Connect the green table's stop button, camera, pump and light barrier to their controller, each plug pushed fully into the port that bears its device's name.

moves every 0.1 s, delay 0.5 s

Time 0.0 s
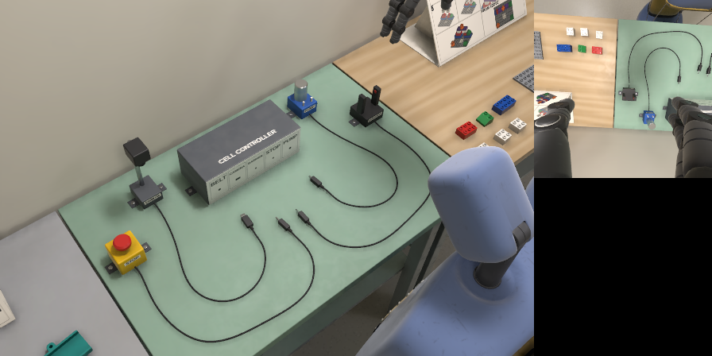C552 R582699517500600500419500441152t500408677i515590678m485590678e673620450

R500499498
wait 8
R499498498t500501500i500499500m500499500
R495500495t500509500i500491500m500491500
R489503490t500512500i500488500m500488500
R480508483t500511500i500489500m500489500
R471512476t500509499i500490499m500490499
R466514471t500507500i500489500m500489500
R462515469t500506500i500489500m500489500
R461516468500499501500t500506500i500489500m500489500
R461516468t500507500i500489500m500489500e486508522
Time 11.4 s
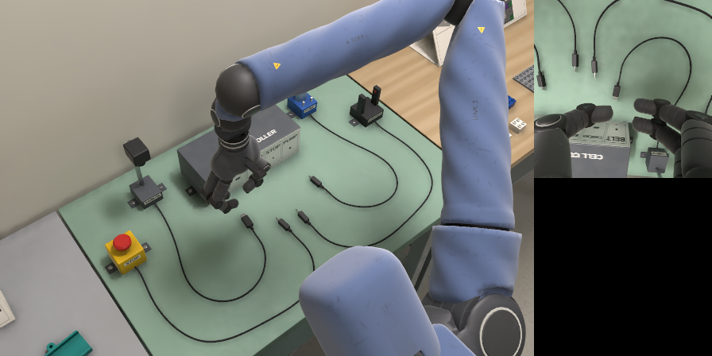C552 R479760436500600499422500438028t500474659i515525660m485525660e582644456

hold
hold
hold
hold
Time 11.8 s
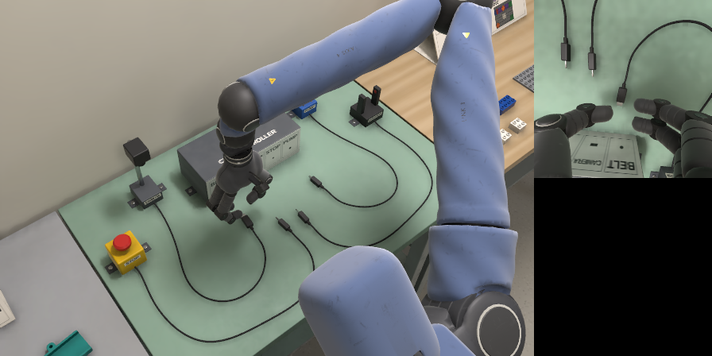C552 R480774439500600500422500437028t500474659i515525660m485525660e580652461

R500499498
R501501497
R501503497500499500500
R501503497e503508504
R501503497
R502504497
R502503496
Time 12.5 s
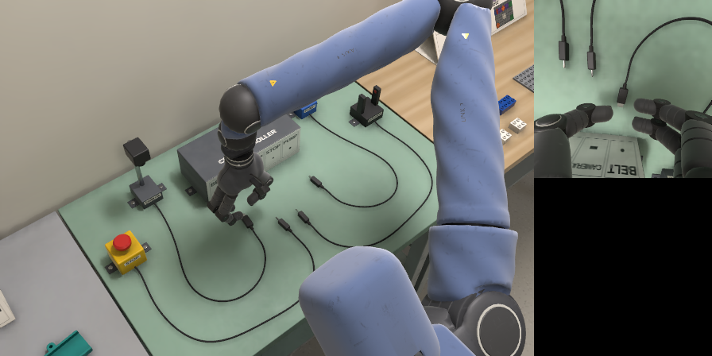C552 R480775440500600500422500437028t500474659i515525660m485525660e580653461

R501503496
R501503497
R502503497
R502503497
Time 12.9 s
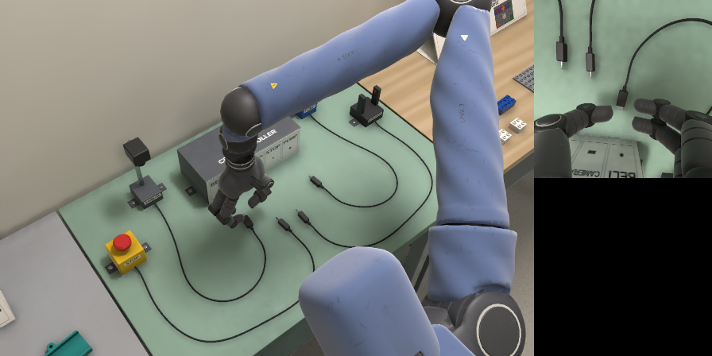C552 R481777439500600500423500437028t500474659i515525660m485525660e580655462

R502503496
R501503496
R501503497
R501503497
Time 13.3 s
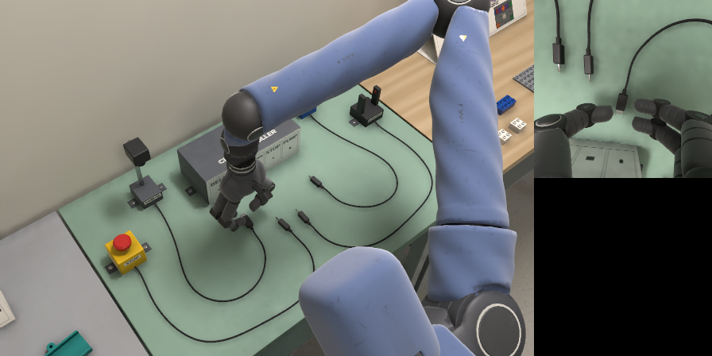C552 R481779438500600500423500437028t500474659i515525660m485525660e580655463

R502503497
R502503497
R502503497
R501503497
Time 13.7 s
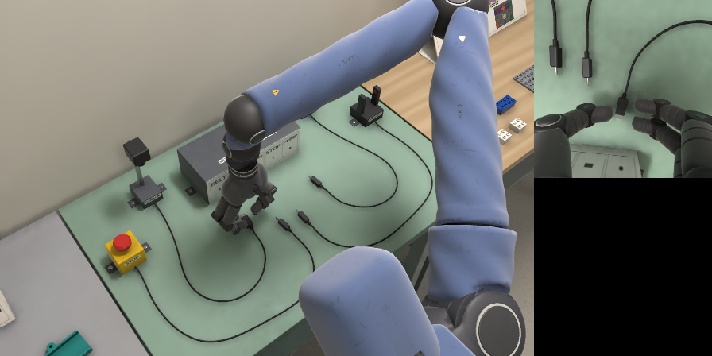C552 R482781437500600500423500437028t500474659i515525660m485525660e580656463

R501503497
R501504497
R500504498
R499504500
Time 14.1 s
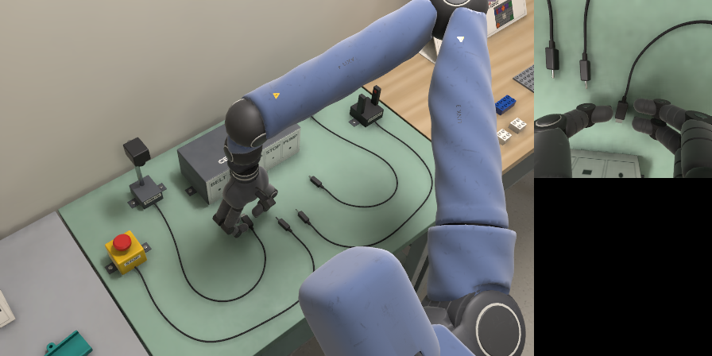C552 R483783436500600500423500437028t500474659i515525660m485525660e580657464

R498503501
R498503500e502509505
R498503500e502509505
R499504500e501506503
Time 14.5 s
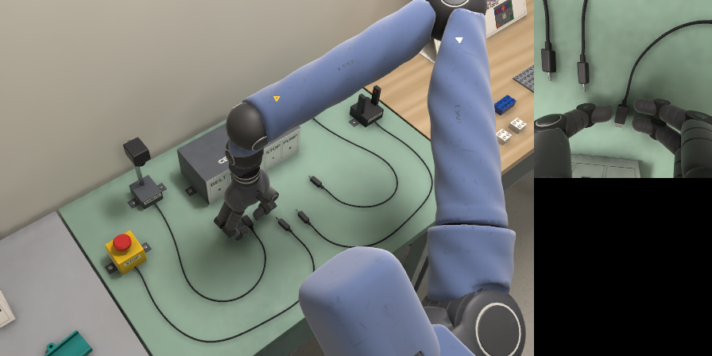C552 R483785436500600500423500437028t500474659i515525660m485525660e579658464

R499504500
R500499499
R500498498m500500501
hold
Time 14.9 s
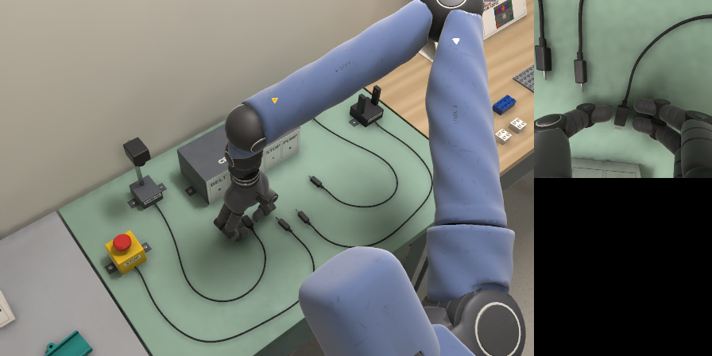C552 R483787436500600500423500437028t500474659i515525660m485525660e578660465

hold
hold
hold
hold
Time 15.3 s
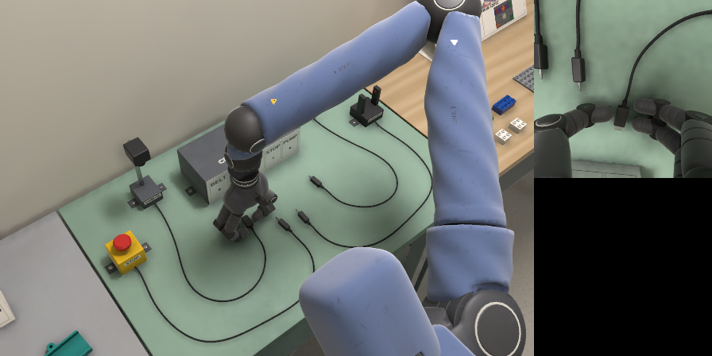C552 R483788437500600500423500437028t500474658i515525660m485525660e578660465

R499500499
R499501499t500504500i500496500m500496500
R500501499t500505500m500495500
Ri500495500
Rt500503500i500496500m500496500
Rt500502500i500496500m500496500
Rt500503501i500496501m500496501
Ri500496501m500496501
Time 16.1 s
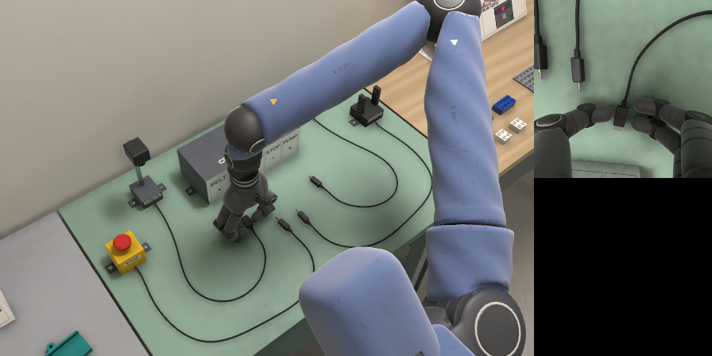C552 R482788436500600500423500437025t500476658i515523660m485523660e578660465

Rt500504501i500496501m500496501
Rt500498500i500495500m500501500
Rt500502498i500498499m500498499
Rt500506496i500496497m500495497
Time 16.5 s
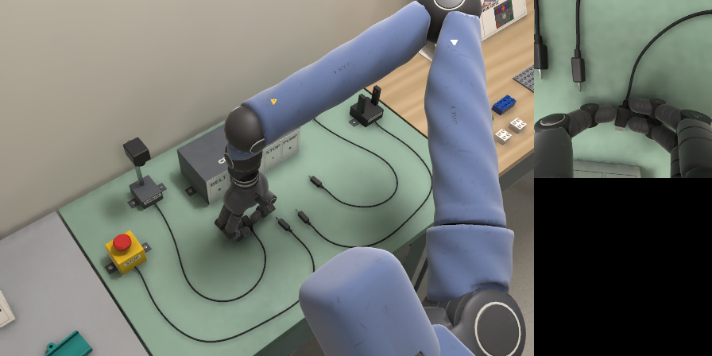C552 R483788436500600500423500437016t500479658i515518659m485518659e578660465

Rt500510495i500494496m500492496
Rm500493497
Rt500509496i500493497m500492497
hold
hold
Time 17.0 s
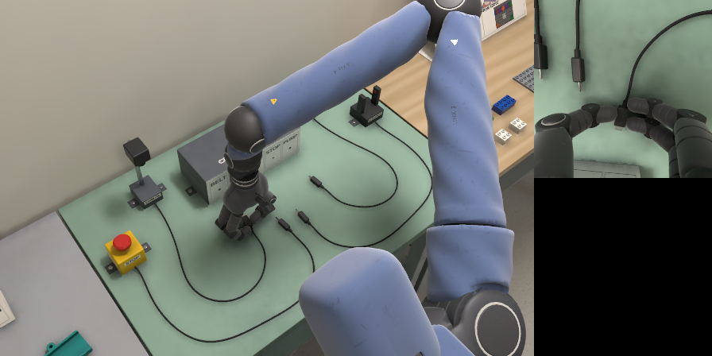C552 R482788436500600500423500437013t500480659i515515660m485516660e578660465

R500497498
R500492499500499500500
R500485504t500508496m500493497
R500479511500498500500t500506497i500495498m500494498
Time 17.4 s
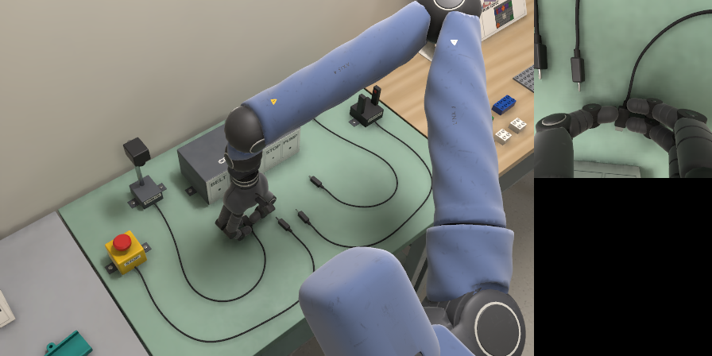C552 R482788436500600500423500437011t500482658i515515659m485515659e578660465

R499480522500497500500e514497498
R499485531500496500500e514503501
R500493532500496500500e510503501
R500498527500496500500e506502501
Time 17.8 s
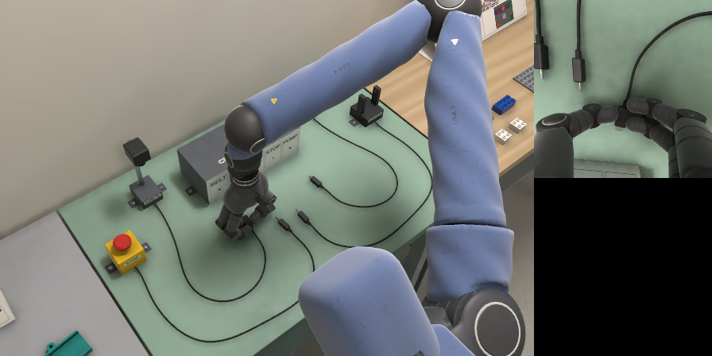C552 R483787436500600500423500436011t500482658i515514659m485515660e578660465

R499499518t500507497e503503501
R499499510501499500500e501503501
R500499504
hold
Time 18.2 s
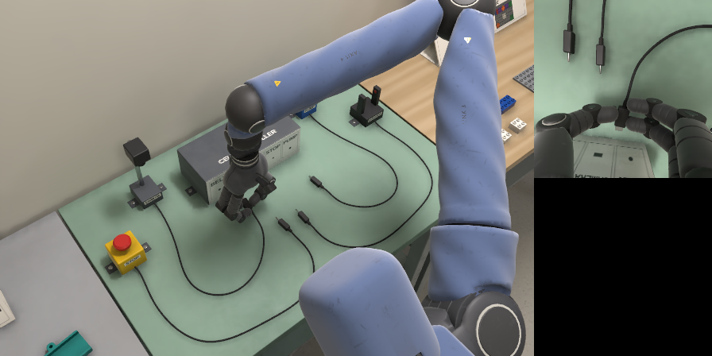C552 R483780446500600500426499433011t500482658i515515659m485515660e584658464

hold
hold
hold
R499498501500498500500
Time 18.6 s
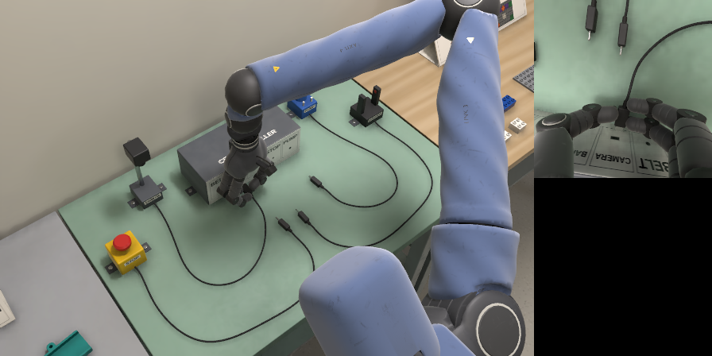C552 R483780455500600499429499430011t500482658i515515660m485515660e585658464

R498498503500497500500
R497498503
R497498503
R496498503
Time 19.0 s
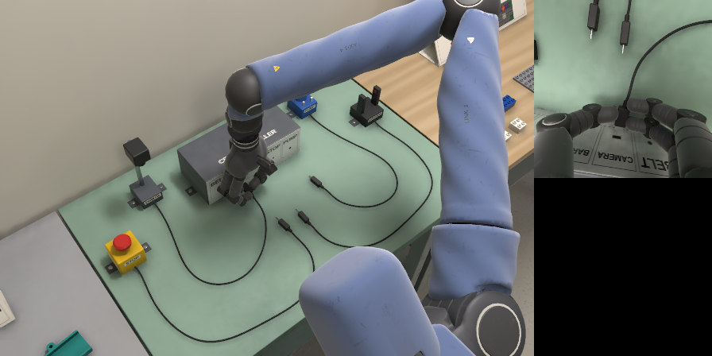C552 R483780455500600500429499430011t500482658i515515660m485515660e586658464

R496499503
R497499503
R497499503
R496499503t500508496i500494497m500493497
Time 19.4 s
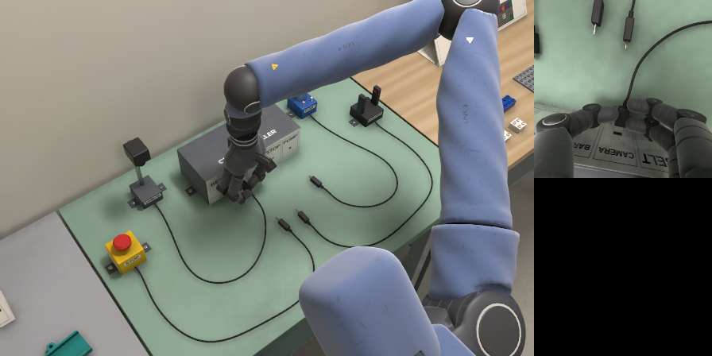C552 R482779457500600500431499428011t500482658i515515660m485515660e585658464

R496499504i500493497m500492497
R496499504t500509495i500492496m500491496
R495499505
R495499505
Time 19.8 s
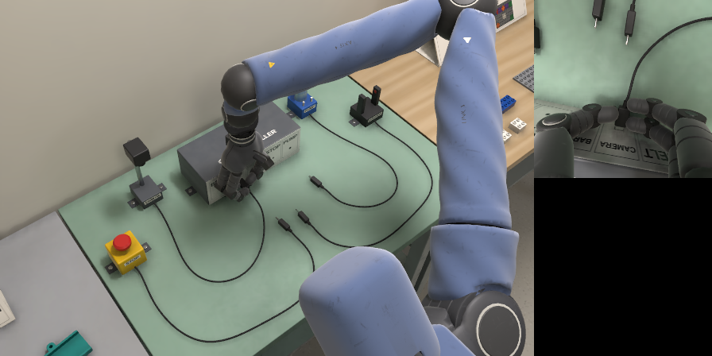C552 R481779459500600500431499428011t500482658i515515660m485515660e584657464

R494499505
R500499499
hold
hold
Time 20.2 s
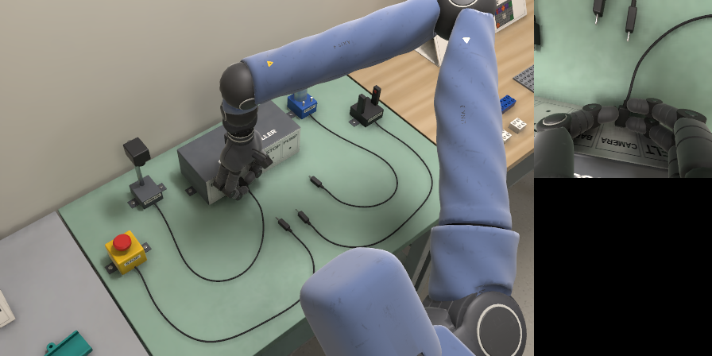C552 R480779460499600500430499428011t500482658i515515660m485515660e583657464

R499498499
hold
hold
hold
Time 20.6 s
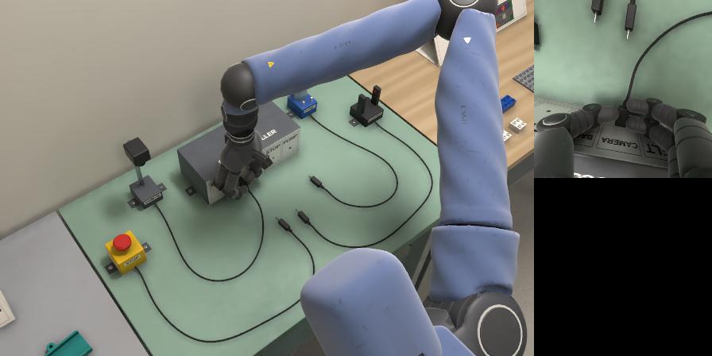C552 R480780460499600501430500429010t500482658i515514659m485515660e583657463

hold
R499498498
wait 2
Ri500494497m500492496
Rt500503498i500499499m500498498
Rt500498499i500505500m500504499
Rt500496500i500507500m500506500
Rt500495500i500507500m500506500
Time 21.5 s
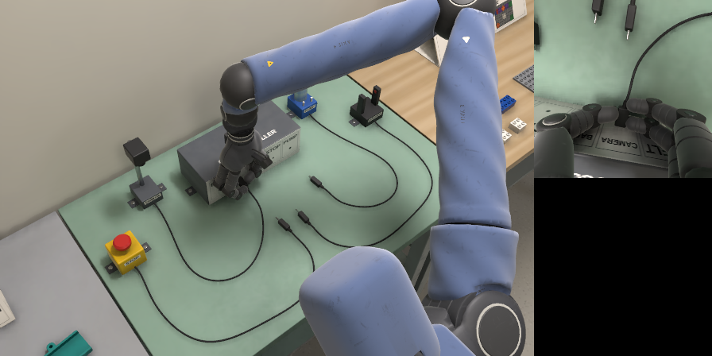C552 R480779460499600500430499429010t500482658i515514659m485515660e583657463

Ri500504501m500504501
Rt500497501m500501501
hold
R500496499m500499500
R500490499i500499500
R506485495
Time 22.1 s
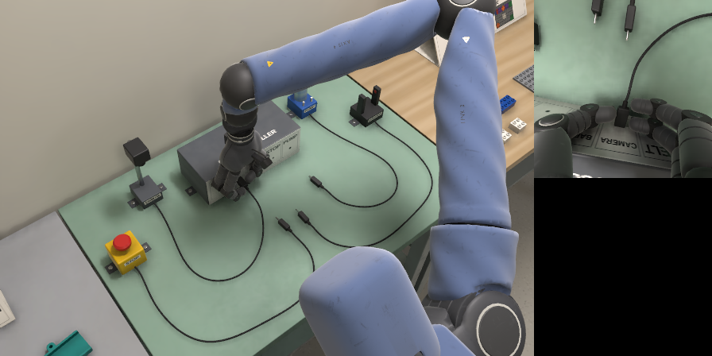C552 R480779460499600500430499429020t500478658i515521659m485521660e583657463

R517481489
R529483484i500501500m500501500e531498496
R539489480500500499500t500501500i500501500e536493492
R543497478500501499500e537489488
R544502476500502499500
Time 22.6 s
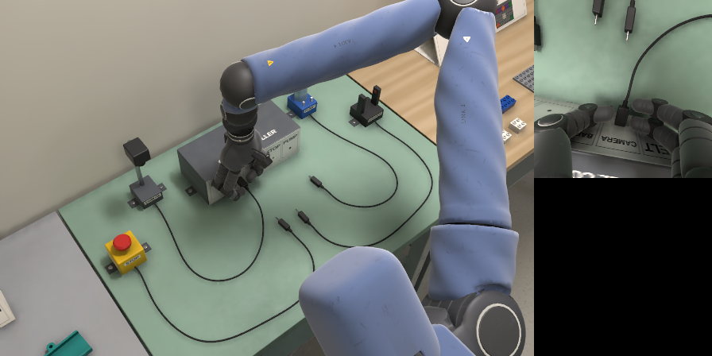C552 R480778460499600500430499429023t500476659i515522660m485521660e584656463

R542506477499502499500
R538507480499502499500
R529506484499502499500
R519503489
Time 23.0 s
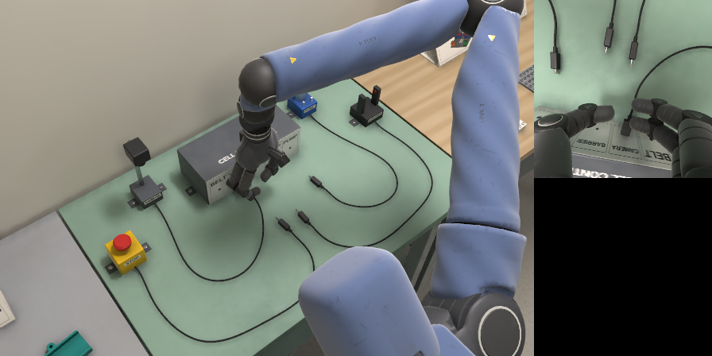C552 R491772454499600500430500428023t500476659i515522660m485522660e596653460

R510501494
R504500497
hold
hold
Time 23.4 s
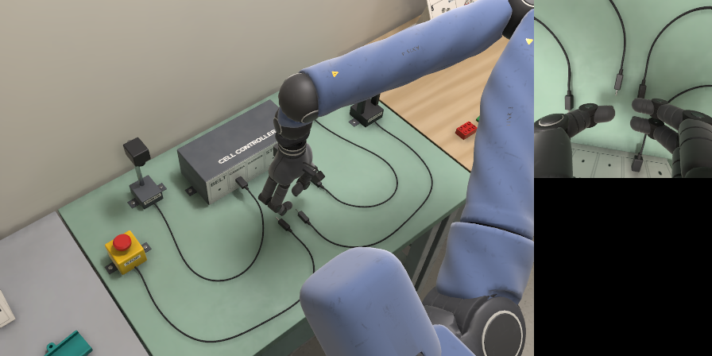C552 R509775444499600500428500430023t500477659i515522660m485522660e612653456

hold
R501502497500501499500
R503506495e502510505
R505512493501501500500e506513506
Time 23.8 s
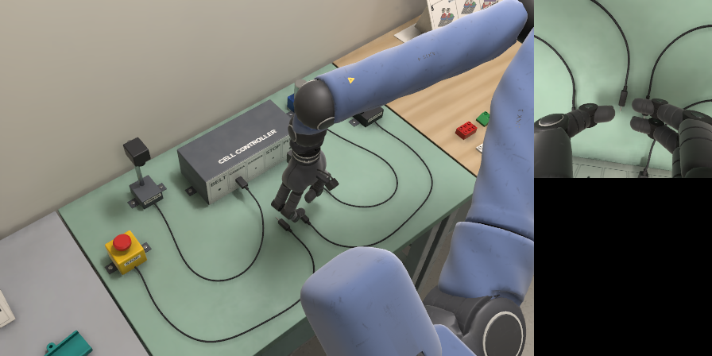C552 R515776442500600500428500431023t500477659i515522660m485522660e617654455

R507516493
R504514494
R501510497
R500508498
R500507499
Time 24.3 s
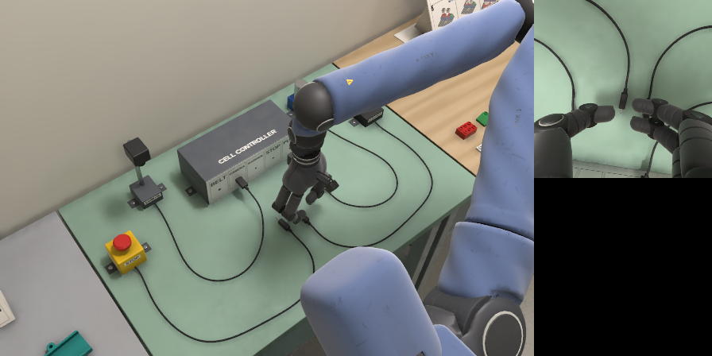C552 R516777441501600499427500432023t500477659i515522660m485522660e616655456

R503504501
R507501503
R508500504
R507499504e511500496
